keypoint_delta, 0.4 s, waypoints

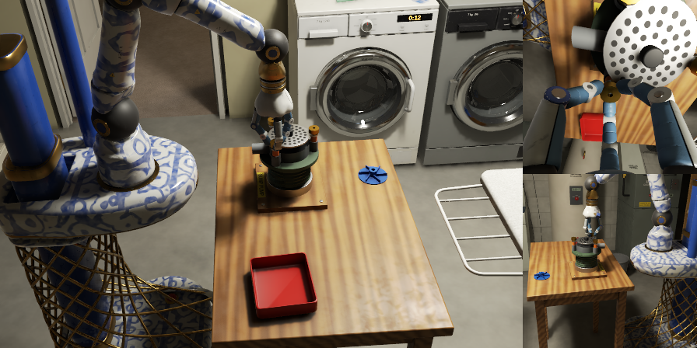R -1 795 1171, 0 100 0, 95 0 -32, 19, tips 0 -17 146, 15 9 146, -16 8 146. Base. Camera 1784, -3 61 79, 100 4 0

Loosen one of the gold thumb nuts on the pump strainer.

R501500500516500472484500524t500519491i478485485m523489486 B500500501
